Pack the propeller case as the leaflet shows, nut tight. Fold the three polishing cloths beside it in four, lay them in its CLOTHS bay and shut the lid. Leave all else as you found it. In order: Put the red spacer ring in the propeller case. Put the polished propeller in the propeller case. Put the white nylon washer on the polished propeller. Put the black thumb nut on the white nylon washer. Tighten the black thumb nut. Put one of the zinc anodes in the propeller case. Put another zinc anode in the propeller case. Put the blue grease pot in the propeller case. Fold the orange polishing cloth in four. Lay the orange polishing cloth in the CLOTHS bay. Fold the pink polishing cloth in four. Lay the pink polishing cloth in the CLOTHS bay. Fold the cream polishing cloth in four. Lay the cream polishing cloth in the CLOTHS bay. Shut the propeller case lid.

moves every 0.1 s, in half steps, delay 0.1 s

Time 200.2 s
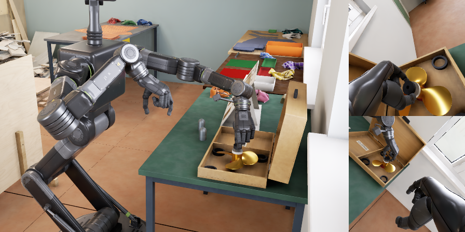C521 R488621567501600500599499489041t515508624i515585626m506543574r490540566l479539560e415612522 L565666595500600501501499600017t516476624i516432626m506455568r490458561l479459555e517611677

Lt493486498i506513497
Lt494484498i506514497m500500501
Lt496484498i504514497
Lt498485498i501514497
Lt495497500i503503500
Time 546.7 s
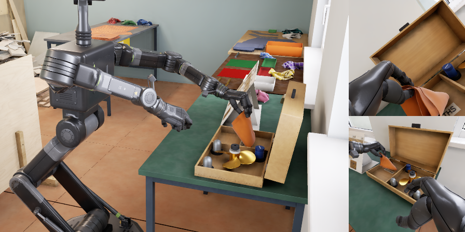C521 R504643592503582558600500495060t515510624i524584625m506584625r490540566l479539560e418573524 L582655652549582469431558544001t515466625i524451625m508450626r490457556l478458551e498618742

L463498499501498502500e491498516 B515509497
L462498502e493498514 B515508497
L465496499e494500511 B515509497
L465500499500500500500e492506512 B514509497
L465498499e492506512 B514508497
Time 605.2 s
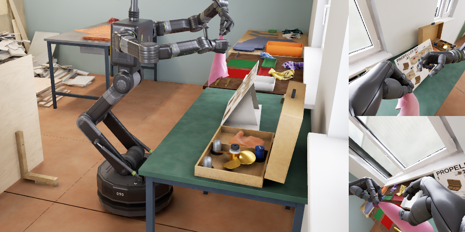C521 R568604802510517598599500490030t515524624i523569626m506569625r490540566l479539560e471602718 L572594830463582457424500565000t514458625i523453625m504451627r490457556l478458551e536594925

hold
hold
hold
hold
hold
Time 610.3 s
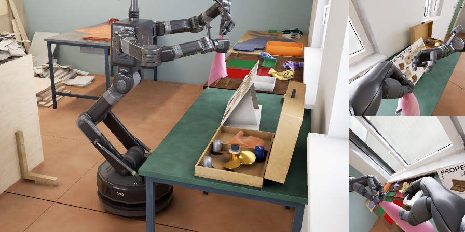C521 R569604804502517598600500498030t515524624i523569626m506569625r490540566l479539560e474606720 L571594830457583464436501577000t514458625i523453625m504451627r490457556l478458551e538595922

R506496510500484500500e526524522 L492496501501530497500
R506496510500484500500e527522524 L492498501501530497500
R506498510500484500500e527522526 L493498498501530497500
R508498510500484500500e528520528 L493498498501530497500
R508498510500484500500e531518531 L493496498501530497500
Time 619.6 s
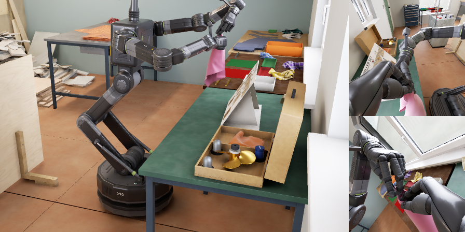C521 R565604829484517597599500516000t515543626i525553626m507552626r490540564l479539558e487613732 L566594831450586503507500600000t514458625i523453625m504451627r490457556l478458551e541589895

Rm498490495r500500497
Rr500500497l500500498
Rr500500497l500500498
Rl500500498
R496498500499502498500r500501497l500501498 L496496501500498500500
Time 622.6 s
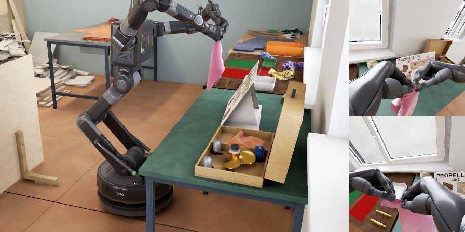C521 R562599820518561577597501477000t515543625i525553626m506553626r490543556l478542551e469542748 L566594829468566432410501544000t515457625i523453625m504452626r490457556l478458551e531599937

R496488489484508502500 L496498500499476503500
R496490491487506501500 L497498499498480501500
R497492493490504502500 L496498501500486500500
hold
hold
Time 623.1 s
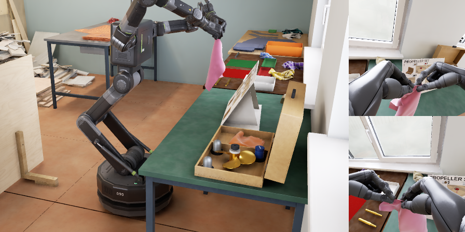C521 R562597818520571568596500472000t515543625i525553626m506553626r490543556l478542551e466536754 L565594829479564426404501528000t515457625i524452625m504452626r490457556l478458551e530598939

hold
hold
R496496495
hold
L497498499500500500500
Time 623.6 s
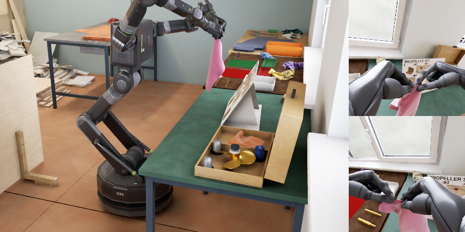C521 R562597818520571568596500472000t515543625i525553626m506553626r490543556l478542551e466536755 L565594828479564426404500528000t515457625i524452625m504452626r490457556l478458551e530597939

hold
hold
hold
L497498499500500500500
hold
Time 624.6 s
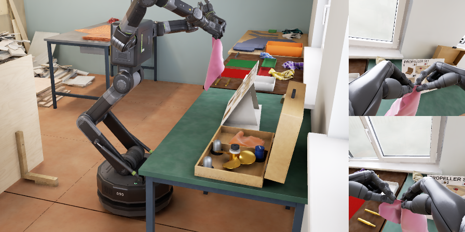C521 R562597818520571568596500472000t515543625i525553626m506553626r490543556l478542551e466536754 L565594828479563425404500527000t515457625i524453625m504452626r490457556l478458551e530598939

hold
hold
Lt501485495i498506498m501507496
Lt501496498i500497500m501497498r500502504l501501503
Lt500511499i502487501m502485499r500504505l501503505
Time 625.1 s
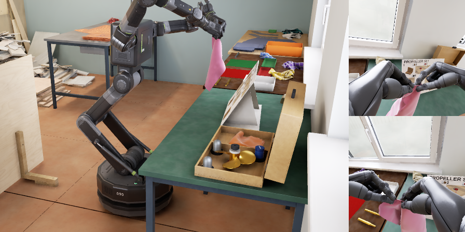C521 R562597818520571568596500472000t515543625i525553626m506553626r490543556l478542551e466537754 L565594828479563425404500527000t515457625i524452625m505452626r490457556l478458551e530598939

Lt499518500i500487500m501482499r500502509l501502507
Lt499520499i499489499m501483499r500501506
Lt499511500i499490500m500491500r500500504l500500503
Lm500498500r500500502l500500502
Lt500499500
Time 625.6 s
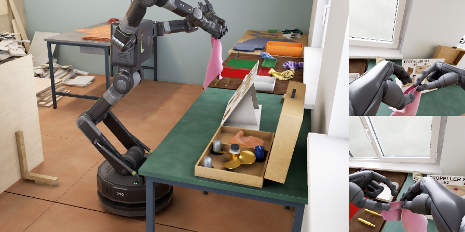C521 R562597818520571568596500472000t515543625i525553626m506553626r490543556l478542551e466537754 L565594828479563425404500527026t515475624i524435625m506431625r490460565l479461558e530598939

hold
hold
hold
hold
hold
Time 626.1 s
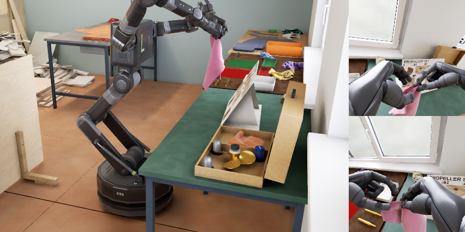C521 R562597818520571568596500472000t515543625i525553626m506553626r490543556l478542551e466537754 L565594828479563425404500527025t515473624i524433625m506433625r490460566l479461559e530598939

L497496497504500499500
hold
hold
hold
L501492508
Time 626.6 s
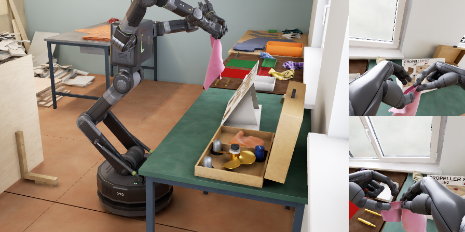C521 R562597818520571568596500472000t515543625i525553626m506553626r490543556l478542551e466537754 L565594828479564426404501527025t515473624i524433625m506433625r490460566l479461559e530597939

L505486519
L507478528
L504474531498500501500
L498478533496500500500
L494488535493500498500
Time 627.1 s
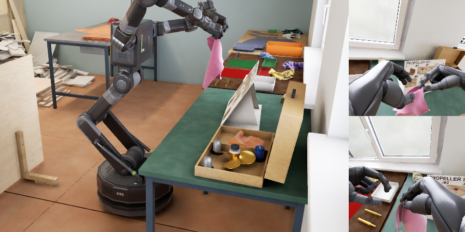C521 R562597818520571568596500472000t515543625i525553626m506553626r490543556l478542551e466537754 L567590833479564426404500527025t515473624i524433625m506433625r490460566l479461559e528597941

L491502536490502497500
L486512536488502498500
L482518537487500499500
L481520538487500499500
L482520535488500498500
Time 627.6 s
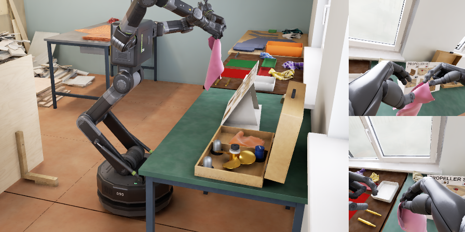C521 R562597818520571568596500472000t515543625i525553626m506553626r490543556l478542551e466537754 L564592843480557420404505527025t515473624i524433625m506433625r490460566l479461559e521601951

L484516530488502498500
L488512524490502497500
L490510517493500498500
hold
L496500501
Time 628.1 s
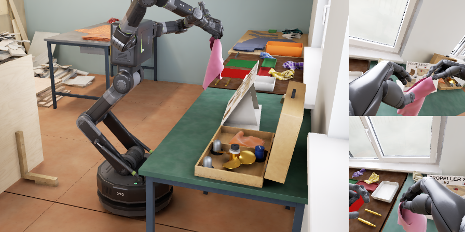C521 R562597818520571568596500472000t515543625i525553626m506553626r490543556l478542551e466537754 L561595849481550416404508527025t515473624i524433625m506433625r490460566l479461559e512604960

hold
hold
hold
hold
hold
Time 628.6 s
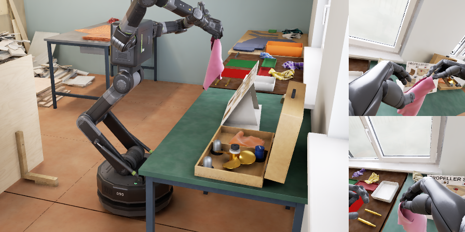C521 R562597818520571568596500472000t515543625i525553626m506553626r490543556l478542551e466537754 L562595850480550416404508527025t515473624i524433625m506433625r490460566l479461559e511604960

hold
hold
hold
hold
hold
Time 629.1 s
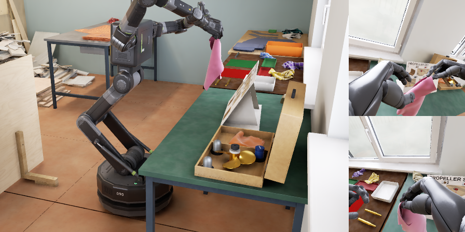C521 R562597818520571568596500472000t515543625i525553626m506553626r490543556l478542551e466537754 L562595850481550416404508527025t515473624i524433625m506433625r490460566l479461559e511604960

hold
hold
hold
hold
hold
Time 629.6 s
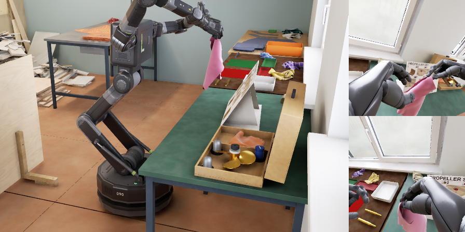C521 R562597818520571568596500472000t515543625i525553626m506553626r490543556l478542551e466537754 L562595850481550416404508527025t515473624i524433625m506433625r490460566l479461559e511604960

hold
hold
hold
hold
hold
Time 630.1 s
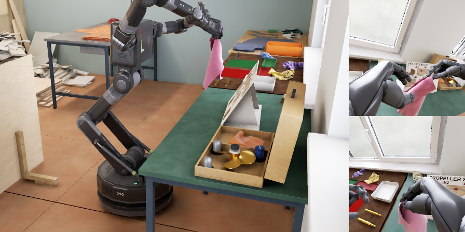C521 R562597818520571568596500472000t515543625i525553626m506553626r490543556l478542551e466537754 L562595850481550416404508527025t515473624i524433625m506433625r490460566l479461559e511604960

hold
hold
hold
hold
hold
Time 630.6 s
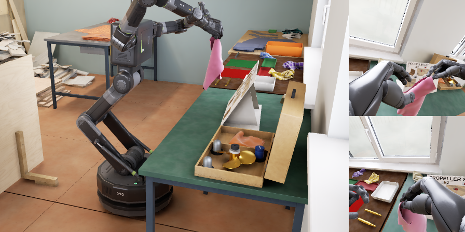C521 R562597818520571568596500472000t515543625i525553626m506553626r490543556l478542551e466537754 L562595850480550416404508527025t515473624i524433625m506433625r490460566l479461559e511604960

hold
hold
hold
hold
hold
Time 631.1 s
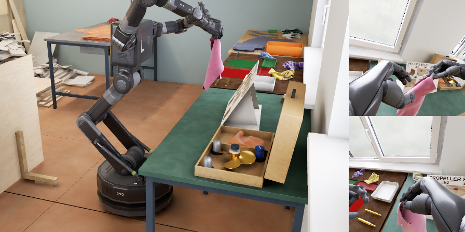C521 R562597818520571568596500472000t515543625i525553626m506553626r490543556l478542551e466537754 L562595850480550416404508527025t515473624i524433625m506433625r490460566l479461559e511604960

hold
hold
hold
hold
hold
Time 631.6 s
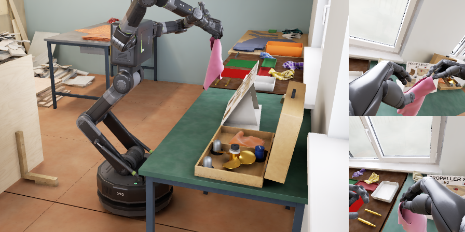C521 R562597818520571568596500472000t515543625i525553626m506553626r490543556l478542551e466537754 L562595850481550416404508527025t515473624i524433625m506433625r490460566l479461559e511604960

hold
hold
hold
hold
hold
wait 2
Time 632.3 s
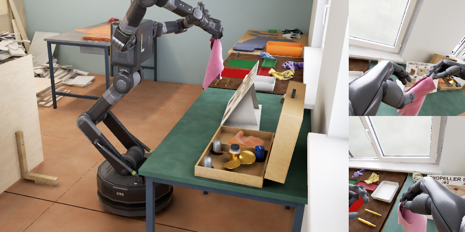C521 R562597818520571568596500472000t515543625i525553626m506553626r490543556l478542551e466537754 L562595850481550416404508527025t515473624i524433625m506433625r490460566l479461559e511604960

hold
hold
hold
hold
hold
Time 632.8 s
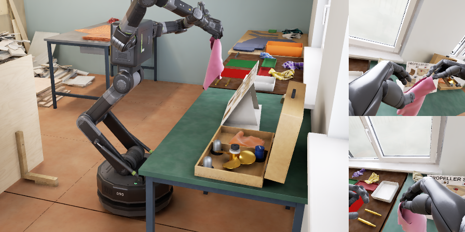C521 R562597818520571568596500472000t515543625i525553626m506553626r490543556l478542551e466537754 L562595850481550416404508527025t515473624i524433625m506433625r490460566l479461559e511604960

hold
hold
hold
L497498497t500501500
R499498496500506500500 L495500493497496499500t500502500i500498500m500498500
R500498494500512500500 L494502490496490500500
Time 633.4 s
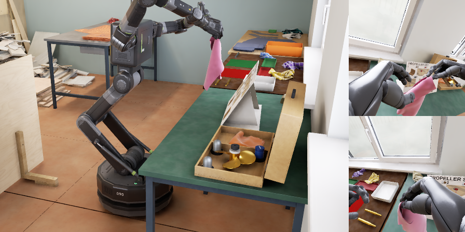C521 R562597818520571568596500472000t515543625i525553626m506553626r490543556l478542551e466537754 L561595849481550416404508527026t515474624i524433625m506433625r490460566l479461559e511604960

R502498493500518500500e484464562 L490506485492484501500
R501496491498522501500e484470558 L486506482490480502500
R502496488498524501500e489478543 L485508478489478500500
R503496486498526501500e493486531 L486506475489478500500
R505498485500526500500e498494516 L487508473489478500500
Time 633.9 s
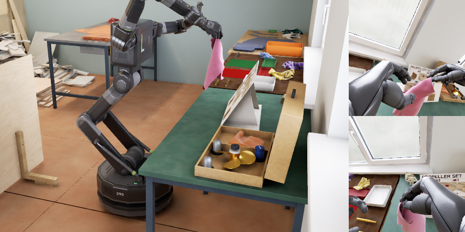C521 R564597816531572563590500456000t515543625i525553626m506552626r490543556l478542551e463530766 L560597845494543410401510511029t515475624i524431625m506431625r490460566l479461559e511605960

R506498487500526500500e503502503 L488508475489478500500
R506496489500526500500e507506495 L489506477489478500500
R505498490501526502500e510506494 L489506477489476500500e525516475
R505498490501526502500e513508495 L488506475490476502500
R505498490500526500500e515508494 L488506475490478502500
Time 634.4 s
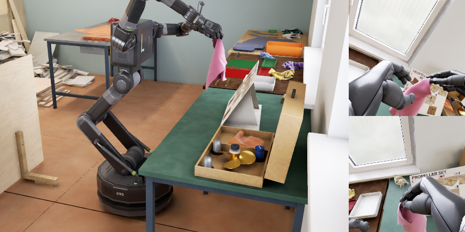C521 R566597813543572554578501437000t515543625i525553626m506552626r490543556l478542551e463530767 L558599840512535407401509491029t515475624i524431625m506431625r490460566l479461559e515609956

R504498488498526501500e516510496 L488508475489478500500
R505498490498526501500e519510499 L489508477489478500500
R505498490499526503500e520512501 L486508475489478500500
R505498490500524500500e522512500 L488506475489476500500
R505498490500524500500e523514499 L487508473489476500500
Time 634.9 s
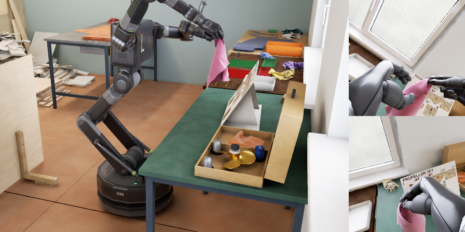C521 R568597810553573542562500421000t515543625i525552626m506552626r490543556l478542551e467532766 L556601834529526408404507471029t515475624i524431625m506431625r490460566l479461559e524615945

R505498490498526501500e525514503 L487508473489478500500
R505498490499526503500e527516504 L487508473489478500500
R505496490500526500500e527516504 L488506475489478500500
R505498491500524500500e527518502 L488506475490480502500
R505500491498520501500e529520502 L489506478492482501500e516534427
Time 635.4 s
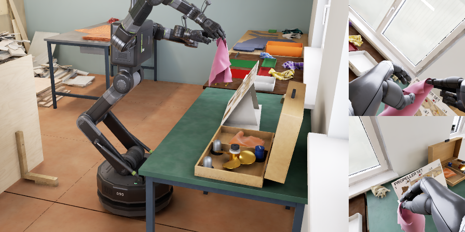C521 R570596807561574529543500410000t515543625i525552626m506552626r490543556l478542551e474536766 L554603828547517413412503453029t515475624i524431625m506431625r490460566l479461559e533623927

R502498493498516501500e522518500 L489504483494484500500e507538437
R500496496500512500500 L491502488494488500500e502532452
Le499516475
L497498497
hold
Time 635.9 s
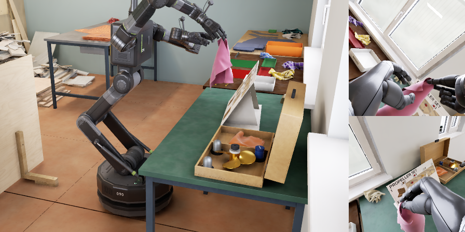C521 R571597806563574523533500406000t515543625i525552626m506552626r490543556l478542551e478539767 L553604825555514418417500444029t515475624i524431625m506431625r490460566l479461559e535630914

hold
R499498498500502500500
hold
R497498499
hold
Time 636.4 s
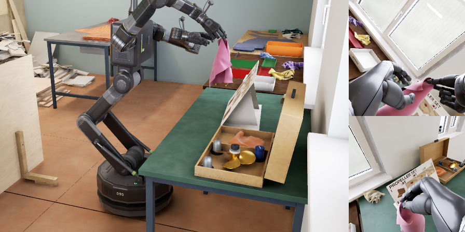C521 R571597805563574522533500405000t515543625i524552626m506552626r490543556l478542551e478539767 L553604825555514418417500444029t515475624i524431625m506431625r490460566l479461559e535630914

hold
hold
hold
hold
hold
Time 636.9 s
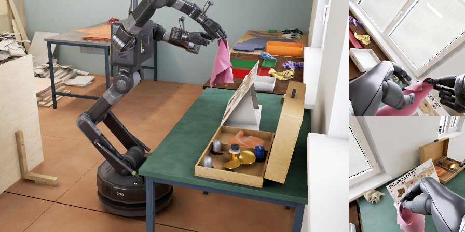C521 R571597805563574522533500405000t515543625i524552626m506552626r490543556l478542551e478539767 L553604825555514418417500444029t515475624i524431625m506431625r490460566l479461559e535630914

hold
hold
hold
hold
hold
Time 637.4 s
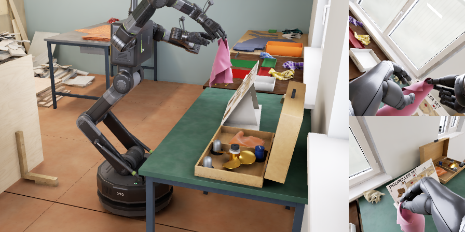C521 R571597805563574522533500405000t515543625i524552626m506552626r490543556l478542551e478539767 L553604825555514418417500444029t515475624i524431625m506431625r490460566l479461559e535630914

hold
hold
hold
hold
hold
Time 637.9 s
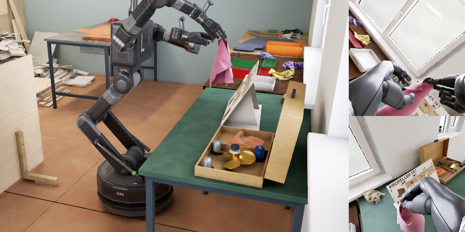C521 R571597805563574522533500405000t515543625i524552626m506552626r490543556l478542551e478539767 L553604825555514418417500444029t515475624i524431625m506431625r490460566l479461559e535630914

hold
hold
hold
hold
hold
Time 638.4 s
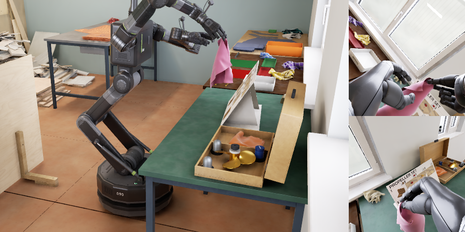C521 R571597805563574522533500405000t515543625i524552626m506552626r490543556l478542551e478539767 L553604825555514418417500444029t515475624i524431625m506431625r490460566l479461559e535630914

hold
hold
hold
hold
hold
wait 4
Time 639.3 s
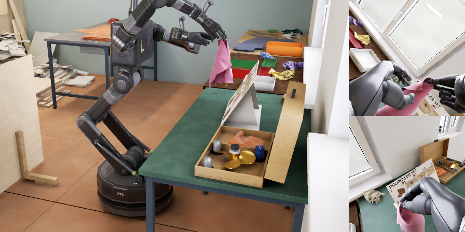C521 R571597805563574522533500405000t515543625i524552626m506552626r490543556l478542551e478539767 L553604825555514418417500444029t515475624i524431625m506431625r490460566l479461559e535630914

hold
hold
hold
hold
hold
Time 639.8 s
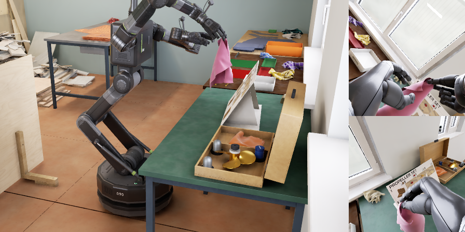C521 R571597805563574522533500405000t515543625i524552626m506552626r490543556l478542551e478539767 L553604825555514418417500444029t515475624i524431625m506431625r490460566l479461559e535630914

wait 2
L502500495
L509504490e494518491
L515508483e490532485
L520510479e487540479
L523508478e487536479
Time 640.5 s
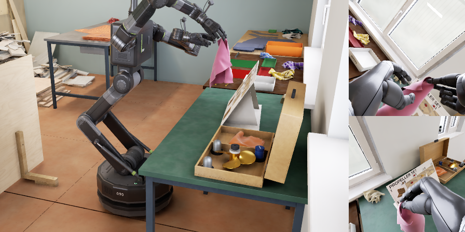C521 R571597806563574522533500405000t515543625i524552626m506552626r490543556l478542551e478539767 L556605823555514418417500444029t515475624i524431625m506431625r490460566l479461559e534633912

L523510478502498499500e491526482
L523508478e495512487
L522510479e498504490
L522508480e502502493
L524508480e502502493
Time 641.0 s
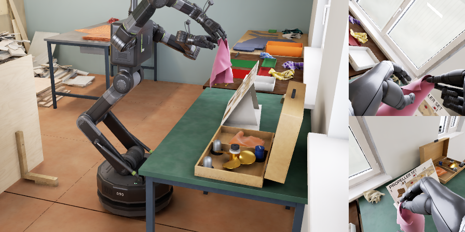C521 R571597805563574522533500405000t515543625i524552626m506552626r490543556l478542551e478539767 L561608818556515418417500444029t515475624i524431625m506431625r490460566l479461559e532638908

L525504482e502500493
L525502482e502498493
L524498484e503496492
L523498487e504496494
L518498491
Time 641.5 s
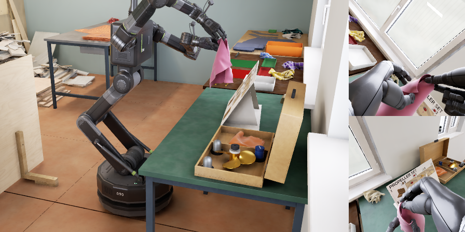C521 R571597805563574522533500405000t515543625i524552626m506552626r490543556l478542551e478539767 L569609813556514418417500444029t515475624i524431625m506431625r490460566l479461559e532638906

L512498493
L505496496
hold
L498498501
hold
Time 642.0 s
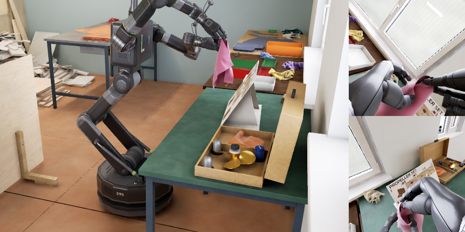C521 R571597805563574522533500405000t515543625i524552626m506552626r490543556l478542551e478539767 L572609812556514418417500444029t515475624i524431625m506431625r490460566l479461559e533638905

hold
hold
hold
hold
hold
